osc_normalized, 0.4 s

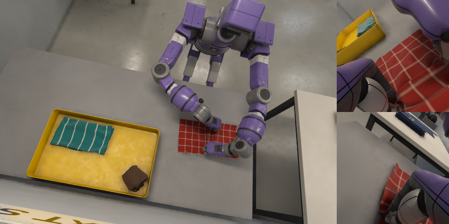R 534 53 822, 0 0 -100, -5 100 0, 0, tips 15 40 125, 17 54 126, 6 45 63, -10 43 55. L 672 64 816, 0 0 -100, -6 100 0, 1, tips 15 -35 124, 16 -59 126, 6 -44 75, -10 -41 66. Base. Camera 939 -240 1882, -38 4 -93, -20 97 12

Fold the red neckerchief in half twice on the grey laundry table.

[0.000, 0.000, 0.000, 0.000, 0.000, 0.000, 1.00, 0.000, 0.000, 0.000, 0.000, 0.000, 0.000, 0.000, 0.000, 0.000, 0.000, 0.000, 0.000, 0.000, 0.000, 0.000, 0.000, 0.000, 0.000, 1.00, 0.000, -0.030, 0.003, 0.000, 0.000, 0.000, 0.000, 0.000, 0.000, 0.000, 0.000, 0.000, 0.000, 0.000, 0.000]
